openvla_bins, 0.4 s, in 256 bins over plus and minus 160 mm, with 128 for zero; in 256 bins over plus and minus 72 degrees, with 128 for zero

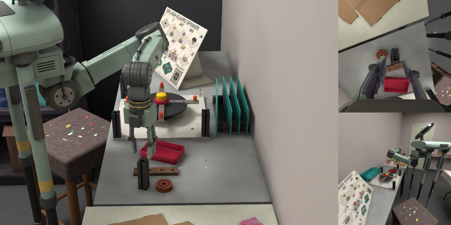R -80 109 1447, 3 88 47, -94 -14 30, 43. Base. Camera 908, -2 -88 -47

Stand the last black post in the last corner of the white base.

128 132 130 128 128 128 91 128 128 128
